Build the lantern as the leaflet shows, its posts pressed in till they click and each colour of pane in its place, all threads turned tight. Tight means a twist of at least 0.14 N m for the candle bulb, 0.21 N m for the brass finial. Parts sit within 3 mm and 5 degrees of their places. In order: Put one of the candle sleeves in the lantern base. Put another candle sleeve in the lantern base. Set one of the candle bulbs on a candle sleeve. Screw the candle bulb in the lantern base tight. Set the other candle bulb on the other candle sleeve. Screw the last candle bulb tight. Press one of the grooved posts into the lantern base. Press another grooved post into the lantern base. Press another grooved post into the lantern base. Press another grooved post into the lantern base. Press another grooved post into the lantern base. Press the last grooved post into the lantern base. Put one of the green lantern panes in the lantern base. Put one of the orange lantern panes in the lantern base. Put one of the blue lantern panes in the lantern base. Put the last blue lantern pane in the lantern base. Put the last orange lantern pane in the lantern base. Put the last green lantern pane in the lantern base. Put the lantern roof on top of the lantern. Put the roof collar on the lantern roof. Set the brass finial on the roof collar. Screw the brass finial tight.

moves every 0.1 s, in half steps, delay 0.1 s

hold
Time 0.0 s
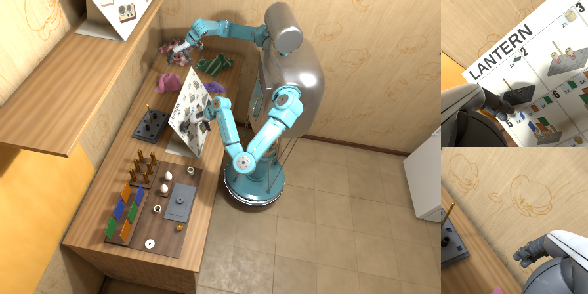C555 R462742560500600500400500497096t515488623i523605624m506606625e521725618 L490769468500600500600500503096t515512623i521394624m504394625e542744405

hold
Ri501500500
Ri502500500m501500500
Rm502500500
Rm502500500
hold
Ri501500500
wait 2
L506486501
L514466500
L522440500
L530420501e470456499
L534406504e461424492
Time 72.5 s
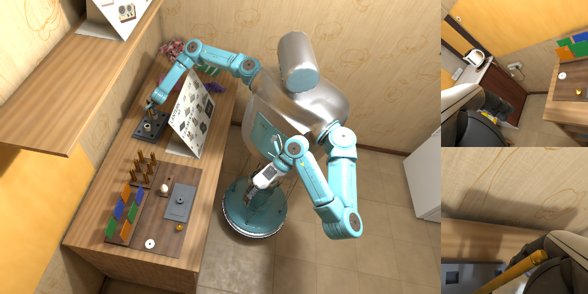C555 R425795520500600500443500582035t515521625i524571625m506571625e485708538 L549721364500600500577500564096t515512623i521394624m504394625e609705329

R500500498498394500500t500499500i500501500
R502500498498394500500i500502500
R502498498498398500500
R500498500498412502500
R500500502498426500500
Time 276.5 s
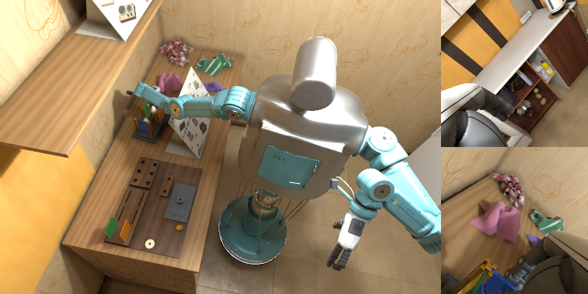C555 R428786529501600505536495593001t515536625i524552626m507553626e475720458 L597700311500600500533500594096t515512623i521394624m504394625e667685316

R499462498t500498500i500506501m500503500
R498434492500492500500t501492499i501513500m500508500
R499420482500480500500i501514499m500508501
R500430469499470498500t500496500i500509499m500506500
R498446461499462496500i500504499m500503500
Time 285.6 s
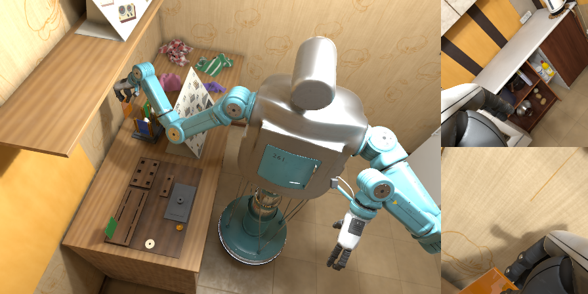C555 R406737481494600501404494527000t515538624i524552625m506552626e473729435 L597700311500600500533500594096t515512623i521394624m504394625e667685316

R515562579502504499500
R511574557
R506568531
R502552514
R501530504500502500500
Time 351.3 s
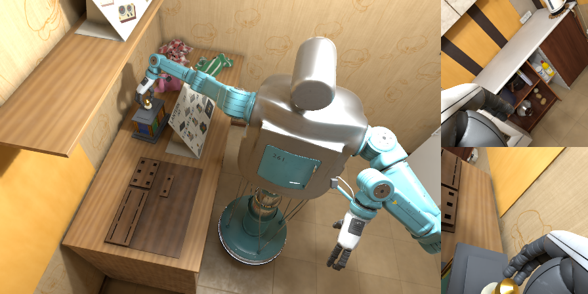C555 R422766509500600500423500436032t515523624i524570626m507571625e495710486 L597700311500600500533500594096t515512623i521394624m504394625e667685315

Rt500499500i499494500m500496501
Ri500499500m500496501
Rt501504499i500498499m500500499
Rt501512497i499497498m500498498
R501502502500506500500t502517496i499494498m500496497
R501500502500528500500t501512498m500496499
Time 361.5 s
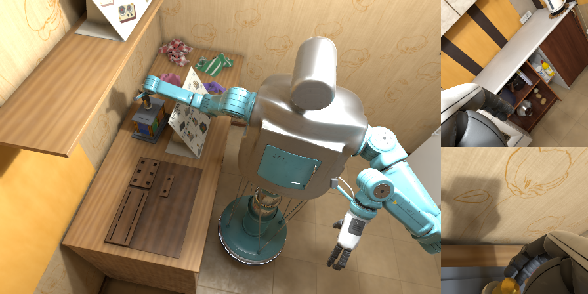C555 R422767509501600500450500587033t515522625i524571625m506570625e507731474 L597700311500600500533500594096t515512623i521394624m504394625e667685316

R499498502499400502500
R499500502498400501500
R499500502498400501500
R499498502498400501500
R499498502499400502500
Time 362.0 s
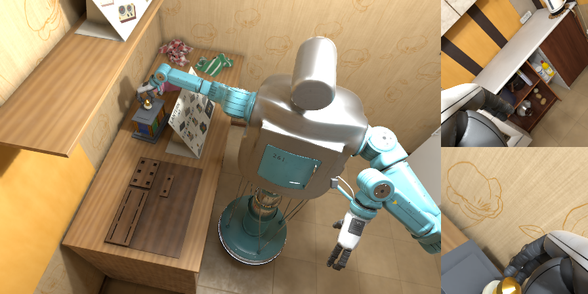C555 R422767509501600501401501514033t515522625i524571625m506570625e513721486 L597700311500600500533500594096t515512623i521394624m504394625e667685316

R498498501499406502500
R498498499498420501500
R498498499498450501500
hold
hold
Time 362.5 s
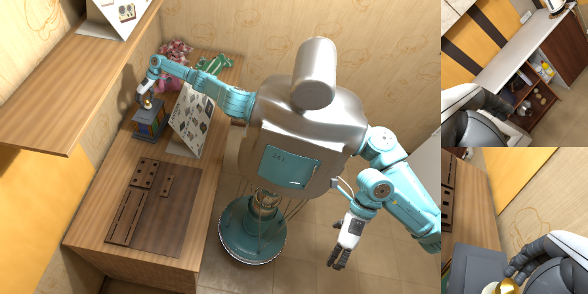C555 R422766509500600499422499437033t515522625i524571625m506570625e495709487 L596700311500600500533500594096t515512623i521394624m504394625e667685316

R500498500502500499500
R500500500
hold
hold
hold
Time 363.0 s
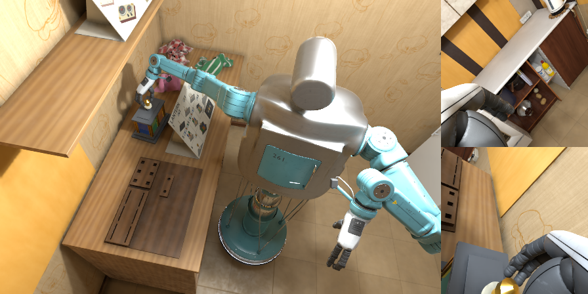C555 R422766509500600500423500436033t515522625i524571625m506570625e495709486 L597700311500600500533500594096t515512623i521394624m504394625e667685316

Rt500504500i499497500m500498501
Rt500506500i499494500m500496501
Rt500506500m500495500
Rt500501500i500494500m500494500
R500500500500502500500i500499500m500494500
Rt501507498i500497499m500498499
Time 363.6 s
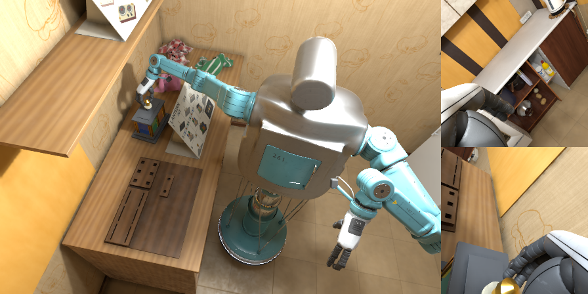C555 R422766509500600500423500436025t515525625i524565626m506565626e495709486 L597700311500600500533500594096t515512623i521394624m504394625e667685316

Rt501515496i499495498m500496497
R501500502500504500500t502517496i499493498m500495497
R500500500500528500500m500494497
R498500501500554500500m500493497
R500500500500578500500t501515496i499492498e579550501
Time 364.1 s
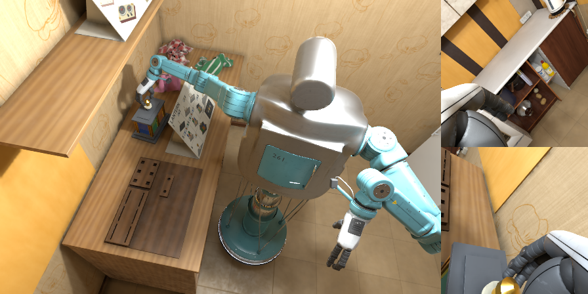C555 R422766509500600500415500447023t515528624i524565625m506565625e498711487 L597700311500600500533500594096t515512623i521394624m504394625e667685316

R500500500500594500500t501516496
R498500501501600502500
R498500501499600502500t502516495e535540478
R498500501499602502500
R498500501500604500500
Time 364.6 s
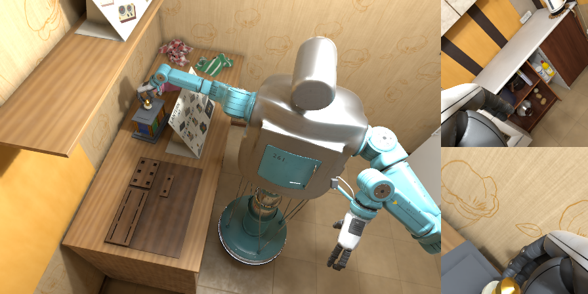C555 R422766509500600500404500527023t514528624i524565625m506565625e514722486 L597699311500600500533500594096t515512623i521394624m504394625e667685316

R498500501500602500500
R499500502500602500500
R499500502500602500500
R499500502501602498500
R499500502501602498500t504517496
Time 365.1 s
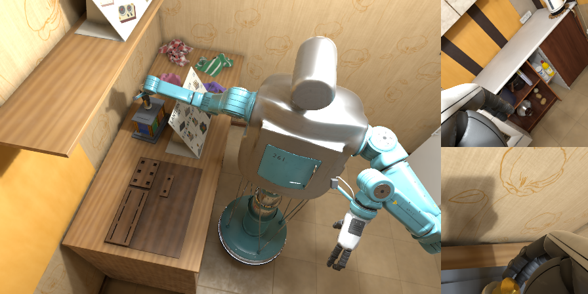C555 R422766509499600499454500589023t514527624i524564625m506565625e505730474 L597700311500600500533500594096t515512623i521394624m504394625e667685316

R501500502499604498500
R501500502499604498500
R501500502499600498500
R501500502499588498500
R501500502499576498500
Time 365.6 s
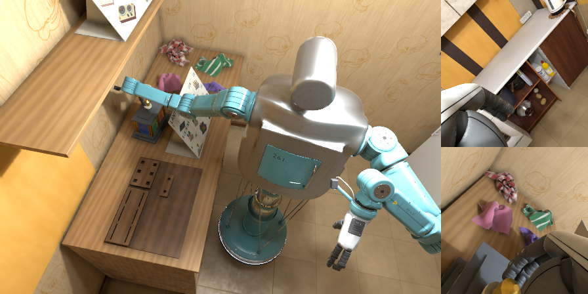C555 R422766509499600500549501587023t514527625i524564625m506565625e481724463 L597700311500600500533500594096t515512623i521394624m504394625e667685316

R500500500499552498500
R500500500499524498500t506518495
hold
R500500500499502498500
hold
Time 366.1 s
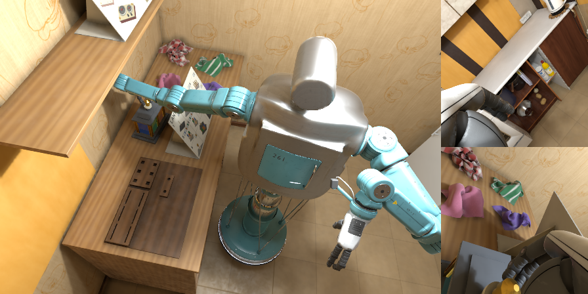C555 R422766509499600500573501568023t514527624i524564625m506565625e469711460 L597700311500600500533500594096t515512623i521394624m504394625e667685316

hold
Rt504512497i499495498m500495498
Rt501504500i500498500m500499500
Rt500499500i500501500m500501500
R501500502499494498500t500499500i500501500m500501500
R501500502498472499500t501499500i500502500m500502500
R502502499498446501500t501498500i500503500m500502500
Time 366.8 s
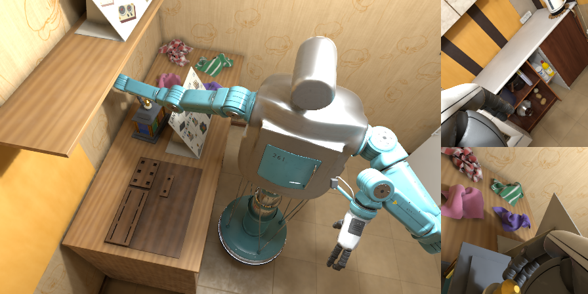C555 R422766510500600501571500570027t513524625i524565625m506567625e469711460 L597700311500600500533500594096t515512623i521394624m504394625e667685316

R502502499500424500500t501497500i500504500m500504500e583582525
R501500498500408500500t500497499m500502500
R499500498499400498500i500502500
R499500498498398501500t500500499i500502500
R498500501498398501500t500501500m500501500
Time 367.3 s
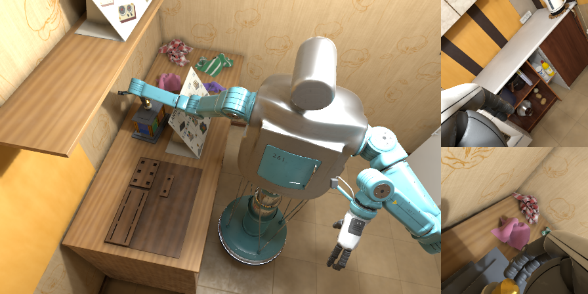C555 R422767509500600501513499599033t514521624i524570625m506570625e489728466 L597700311500600500533500594096t515512623i521394624m504394625e667685316

R500498500498398501500t501501500e585504547
R500498500500398500500
R498500501498398501500
R498500501498400501500t500501500
R498498501499400502500
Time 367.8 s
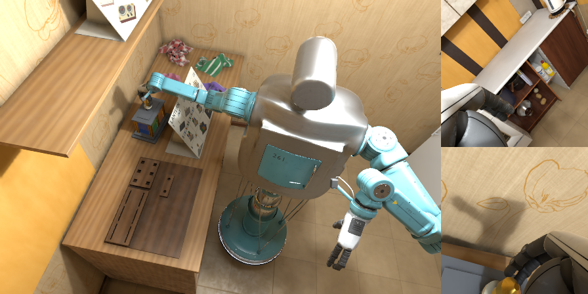C555 R422767509501600500424501565034t515522624i524571625m506571625e510729478 L597700311500600500533500594096t515512623i521394624m504394625e667685316

R500498500499398502500
R501498502496398501500
R499498502496400501500
R497496503499400502500
R496496501499406502500
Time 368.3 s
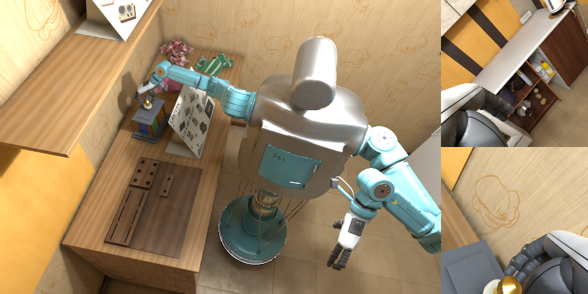C555 R422767509501600500402501480033t515523624i524571625m506571625e512718488 L597700311500600500533500594096t515512623i521394624m504394625e667685316

R498498499498416501500
R498498499500446500500
hold
hold
hold
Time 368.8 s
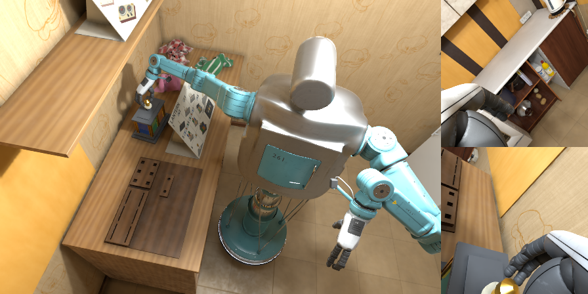C555 R422766509500600500423500436033t515523624i524571625m506571625e495708487 L596700311500600500533500594096t515512623i521394624m504394625e667685316

R500500500
R500500500500500500500
Rt500504500i500495500m500495500
hold
Ri500495500m500495500
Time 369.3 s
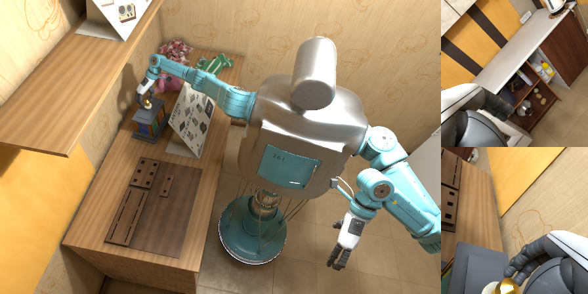C555 R422766509500600500423500436029t515525624i524569626m506568625e495708487 L597700311500600500533500594096t515512623i521394624m504394625e667685316

Rt500498500i499494500m500495500
Rt500498500m501500500
R500502500500502500500t500503499i499499499m500499499
Rt501510498i499497498m500496498
Rt501512498i499495498m499495498
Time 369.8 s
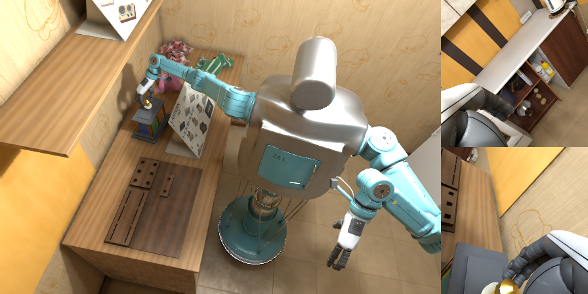C555 R422766509500600500423500437026t515524624i524565625m507566625e495708487 L597700311500600500533500594096t515512623i521394624m504394625e667685316

R501500502500512500500
R501500502500538500500t501509498
R500500500500566500500t501510498i499494498m500495498e574546507
R500500500500586500500t501511497i499493498m500494498
R500500500500596500500t501513497i499492498m500493498
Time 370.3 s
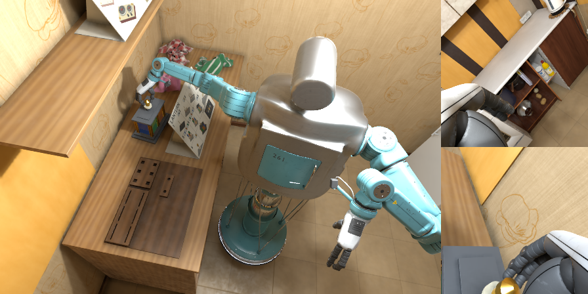C555 R422766509501600500406501465023t515527624i524565625m506565625e504713488 L597700311500600500533500594096t515512623i521394624m504394625e667685316

R500500500501600502500e551536490
R500502500499602502500
R499502502498602501500
R499502502500602500500
R499500502500602500500
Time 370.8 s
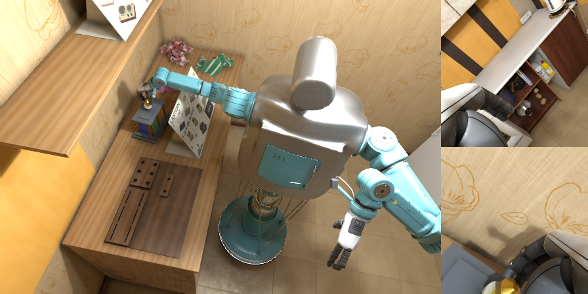C555 R422767509500600499414501551023t515526624i524564625m506564625e515723484 L597700311500600500533500594096t515512623i521394624m504394625e667685316

R501502502500602500500
R501502502500604500500
R501502502501604498500
R501502502501602498500
R501502502499602498500
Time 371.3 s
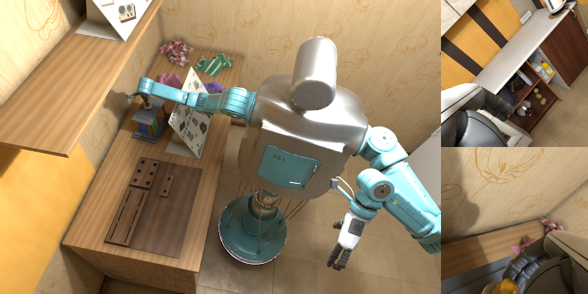C555 R422766509499600500488500599023t514526624i524564625m506564625e500729473 L597700311500600500533500594096t515512623i521394624m504394625e667685316

R501502502499602498500t502515496
R500502500499596498500
R500500500499582498500
R500500500499568498500
R502500499499542498500
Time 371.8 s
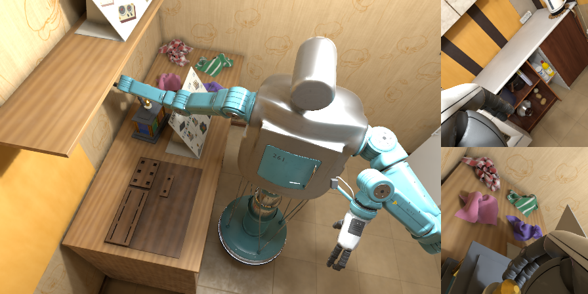C555 R422766509499600500564501577023t513526624i524563625m506564625e476718462 L597700311500600500533500594096t515512623i521394624m504394625e667685316

hold
Rt504510498i499497499m500496498
hold
hold
R500502500t502506499i500498499m500498499
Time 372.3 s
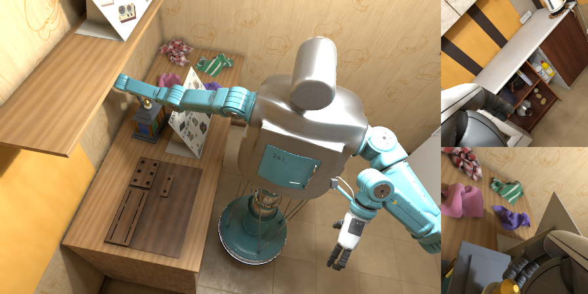C555 R422766509500600500573500568023t514526624i524564625m506565625e470711461 L597700311500600500533500594096t515512623i521394624m504394625e667685316

Rt499501500i500499500m500499500
Rt499499500i500501500m500501500
R500500500500496500500t499498500i500501500m500502500
R498500501500474500500t500498500i500502500m500502500
R498502501500448500500t500498500i500503500m500503500
R500502500500424500500
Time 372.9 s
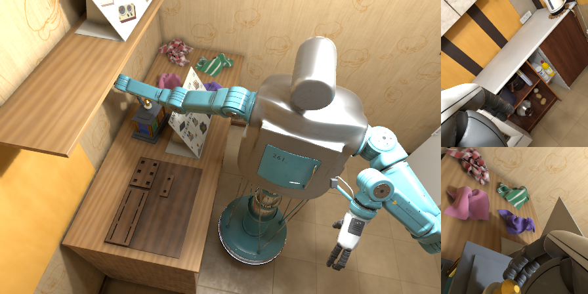C555 R422767509500600500564500577028t513523624i524566625m506567625e472714461 L596700311500600500533500594096t515512623i521394624m504394625e667685316

R502500499500408500500i500503500m500503500e595566536
R500500500500400500500t501500500i500503500
R500500500500398500500
R499500498498400501500
R500498500498400501500e585504547
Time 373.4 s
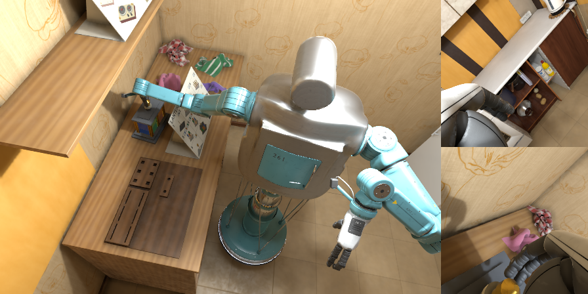C555 R422767509500600500495500600033t514522624i524570625m506570625e495729470 L597700311500600500533500594096t515512623i521394624m504394625e667685316

R498498501499398502500
R498498501499398502500t501500500
R498498501499400502500
R498498501498400501500
R499500502498400501500
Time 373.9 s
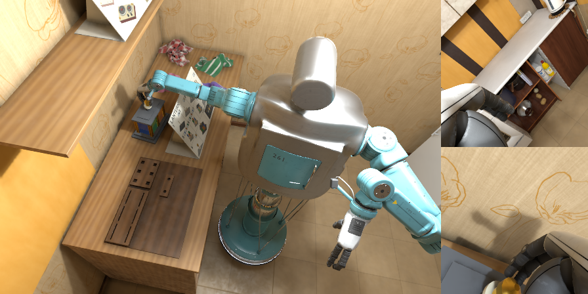C555 R422767509501600500418500557033t515522624i524570625m506570625e513726481 L597700311500600500533500594096t515512623i521394624m504394625e667685316

R499498502499400502500
R499498502499400502500
R499498502498400501500
R496498501498406501500
R498498499498416501500
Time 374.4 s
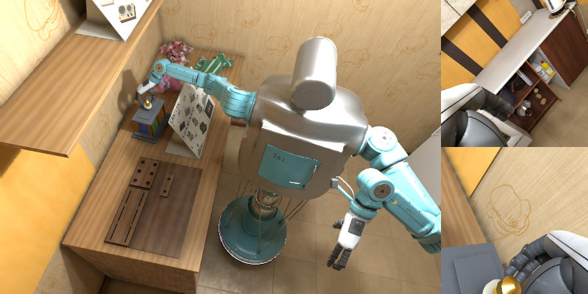C555 R422767509501600501407501463033t515522624i524570625m506570625e509714489 L597700311500600500533500594096t515512623i521394624m504394625e667685316

R499498498499446502500
hold
hold
R500500500
hold
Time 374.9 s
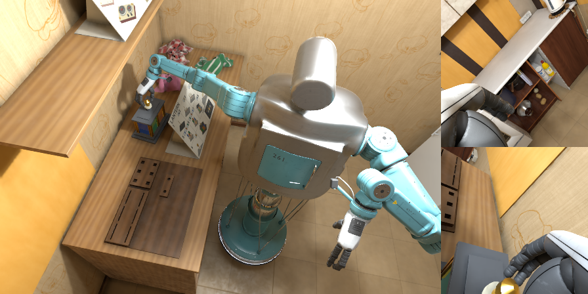C555 R422767509499600500423499436033t515522624i524570625m506570625e496708487 L597700311500600500533500594096t515512623i521394624m504394625e667685316

hold
Rt500502500i500499500m500498500
Rt500505500i500496500m500495500
hold
Rt500504500i500496500m500495500
Rt500499500i500496500m500495500
